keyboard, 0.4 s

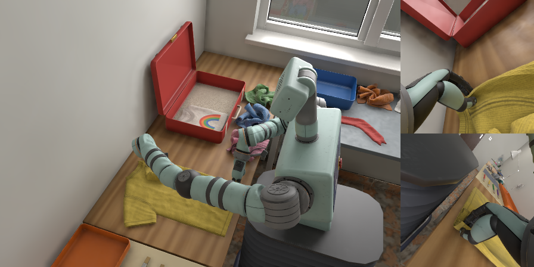R 195 1157 992, 0 100 0, -42 0 -91, 3, tips 14 35 101, 17 48 103, 3 52 103. L -157 1157 1117, 0 100 -1, 10 -1 -100, 12, tips 13 -29 103, 18 -54 105, 4 -54 105. Base. Camera 1171, 3 67 75, 100 -4 0

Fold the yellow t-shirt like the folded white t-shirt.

R> a1 f1 s3 x3 thumb 1 7 -4 index 0 -6 -2 middle 0 -4 -1 L> d1 s4 x12 thumb 3 -25 -10 index -1 17 -7 middle 0 9 -4
